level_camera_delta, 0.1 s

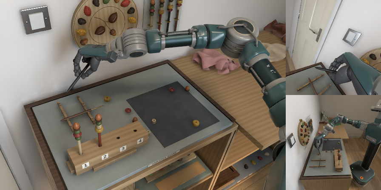R -176 572 730, -42 91 -7, -84 -36 40, 3, tips 15 37 124, 24 56 126, 7 54 125, -10 42 57, -22 41 51. Base. Camera 785, 3 67 74, 100 -5 0

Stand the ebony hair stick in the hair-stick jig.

R514480483515488498497t501509498i499494498m499498499r500500501l500500500 B500500500
